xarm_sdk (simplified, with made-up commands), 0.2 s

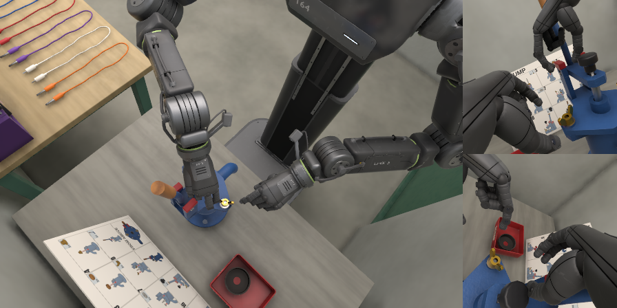R 474 23 306, 0 0 -100, 49 87 0, 32, tips 9 23 103, 20 67 105, 5 68 105, -9 34 55, -18 33 50. L 404 98 273, 34 -38 -86, -93 1 -37, 30, tips 12 -10 105, 12 -69 106, 5 -37 62, -9 -33 55, -18 -33 50. Base. Camera 616 144 962, -34 -20 -92, -68 73 9
right.set_servo_cartesian([473.7, 22.7, 306.2, -180.0, 0.0, 150.8])
right.set_gripper_position(342)
right.move_thumb(9.4, 22.6, 103.0)
right.move_index(19.8, 67.3, 105.3)
right.move_middle(5.1, 67.8, 105.4)
right.move_ring(-8.6, 33.8, 55.2)
right.move_little(-18.0, 32.9, 49.9)
left.set_servo_cartesian([404.1, 98.2, 273.1, -156.7, -20.4, -99.3])
left.set_gripper_position(317)
left.move_thumb(12.1, -10.2, 104.8)
left.move_index(12.5, -68.5, 105.8)
left.move_middle(5.4, -37.1, 62.0)
left.move_ring(-8.7, -33.3, 54.9)
left.move_little(-17.9, -33.1, 50.0)
base.move(0.0, 0.0, 0.0)

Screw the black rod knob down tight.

right.set_servo_cartesian([464.3, 12.0, 305.5, -179.9, -0.1, 153.8])
right.set_gripper_position(427)
right.move_thumb(7.4, 13.6, 104.0)
right.move_index(19.5, 68.2, 105.3)
right.move_middle(5.0, 68.0, 105.4)
right.move_ring(-8.7, 33.9, 54.4)
right.move_little(-17.4, 33.4, 49.2)
left.set_servo_cartesian([403.4, 97.8, 273.4, -156.6, -20.3, -99.4])
left.set_gripper_position(319)
left.move_thumb(12.1, -10.4, 104.8)
left.move_index(12.5, -69.3, 105.8)
left.move_middle(5.5, -37.1, 62.1)
left.move_ring(-8.8, -33.4, 55.0)
left.move_little(-17.6, -33.1, 49.9)
base.move(-0.3, -0.1, 0.0)
